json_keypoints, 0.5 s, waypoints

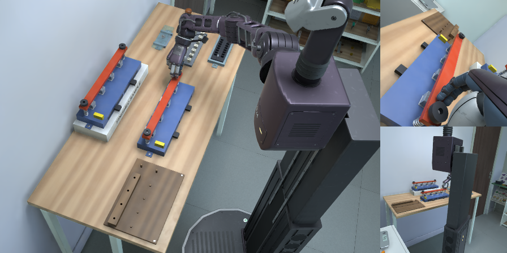R 301 -516 96, 0 0 -100, 47 88 0, 36, tips 12 15 105, 20 63 105, 6 64 105, -9 34 55, -18 33 50. Base. Camera 406 624 1284, -9 -59 -80, -100 5 8
{"arm": {"points": [300.5, -515.8, 216.3, 287.6, -540.5, 96.2, 314.1, -490.7, 96.4], "thumb": [12.4, 14.7, 104.5], "index": [20.1, 63.4, 105.3], "middle": [5.8, 64.1, 104.9], "ring": [-8.7, 33.8, 55.3], "little": [-18.2, 32.7, 50.0]}, "base": [0.0, 0.0, 0.000]}

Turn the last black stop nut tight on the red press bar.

{"arm": {"points": [300.4, -515.7, 216.4, 290.4, -534.9, 96.4, 311.0, -496.2, 96.5], "thumb": [12.5, 21.9, 104.5], "index": [20.2, 57.4, 105.4], "middle": [5.8, 58.7, 105.1], "ring": [-8.7, 33.8, 55.0], "little": [-17.2, 32.7, 50.0]}, "base": [-0.1, 0.1, 0.000]}
